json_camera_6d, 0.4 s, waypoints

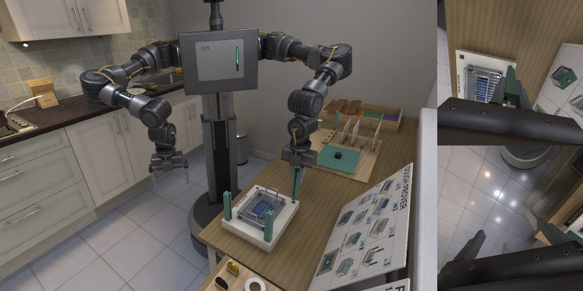R -179 140 885, 6 88 47, 99 -11 9, 110. L 285 121 850, 6 88 46, 79 24 -56, 20. Base. Camera 1413, -6 -88 -47
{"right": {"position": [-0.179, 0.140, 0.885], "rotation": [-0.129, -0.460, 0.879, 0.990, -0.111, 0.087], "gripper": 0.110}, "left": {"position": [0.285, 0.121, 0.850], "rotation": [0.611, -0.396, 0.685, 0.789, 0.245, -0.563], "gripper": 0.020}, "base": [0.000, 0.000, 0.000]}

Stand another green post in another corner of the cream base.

{"right": {"position": [-0.179, 0.140, 0.886], "rotation": [-0.129, -0.460, 0.879, 0.990, -0.111, 0.087], "gripper": 0.110}, "left": {"position": [0.286, 0.129, 0.855], "rotation": [0.604, -0.403, 0.688, 0.795, 0.248, -0.553], "gripper": 0.009}, "base": [0.000, 0.000, 0.000]}
